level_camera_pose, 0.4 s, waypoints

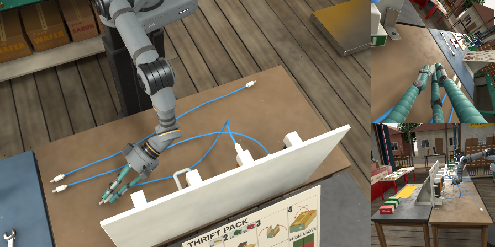R -249 1147 390, -68 44 -59, -33 -90 -29, 21. Base. Camera 1201, 1 86 51, 100 -1 0
R438787347432544441467410471021 B500500500

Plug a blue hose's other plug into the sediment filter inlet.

R444780351463546419483411457000
